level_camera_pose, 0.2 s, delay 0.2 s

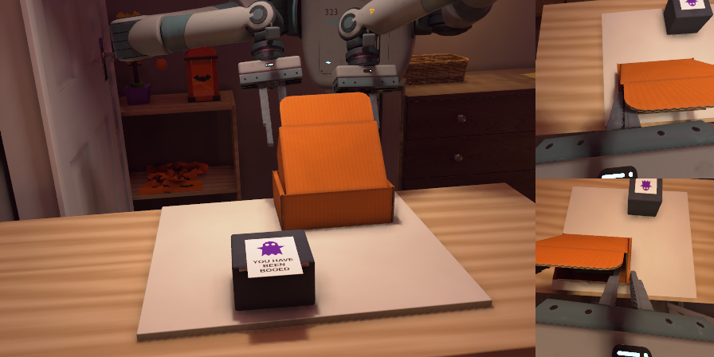R 9 310 1076, 8 87 -48, -100 7 -4, 22. L 200 330 1070, 4 87 -49, -99 -5 -15, 2. Base. Camera 470, -1 35 94, 100 4 0
R502577519508587452400507496022 L550582517504587451401495485002 B500500500

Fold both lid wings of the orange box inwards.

R496570522545581462415551510022 L550582518504587450401495484000
